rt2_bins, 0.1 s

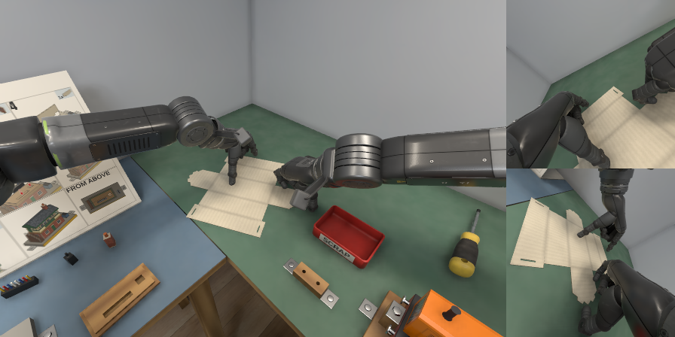R 559 -59 1, 16 -5 -99, 75 66 9, 33, tips 16 14 108, 16 80 110, 6 44 74, -10 40 66, -21 39 60. L 648 67 18, 5 -14 -99, -90 43 -11, 72, tips 15 13 123, 16 -104 124, 6 -44 74, -10 -40 67, -21 -39 60. Base. Head 4 30. Camera 170 6 409, 77 6 -64, 7 -100 -1

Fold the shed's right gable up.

0 129 129 128 128 128 128 169 128 128 128 128 128 128 128 128 128 128 128 128 128 128 128 128 128 128 128 128 128 71 128 128 128 128 128 128 128 128 128 128 128 128 128 128 128 128 128 128 128 128
